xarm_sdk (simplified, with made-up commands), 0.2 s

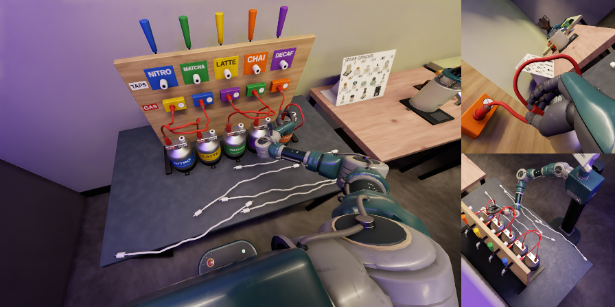R 594 -426 216, 94 -34 -3, -33 -94 8, 9, tips 21 35 124, 30 58 126, 6 60 126, -11 43 56, -22 42 51. Base. Head -16 56. Camera 118 -23 720, 54 -15 -83, -28 -96 0
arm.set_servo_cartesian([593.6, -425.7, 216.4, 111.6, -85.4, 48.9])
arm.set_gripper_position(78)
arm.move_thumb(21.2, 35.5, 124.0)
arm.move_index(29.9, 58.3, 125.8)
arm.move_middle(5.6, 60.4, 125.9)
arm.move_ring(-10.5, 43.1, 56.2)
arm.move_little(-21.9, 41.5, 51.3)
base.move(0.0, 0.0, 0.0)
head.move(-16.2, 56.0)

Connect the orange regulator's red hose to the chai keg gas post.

arm.set_servo_cartesian([593.4, -423.9, 208.5, 121.0, -85.0, 39.7])
arm.set_gripper_position(0)
arm.move_thumb(20.8, 74.5, 102.7)
arm.move_index(20.2, 37.6, 116.6)
arm.move_middle(5.0, 38.5, 114.3)
arm.move_ring(-10.3, 42.7, 56.0)
arm.move_little(-21.3, 41.0, 51.7)
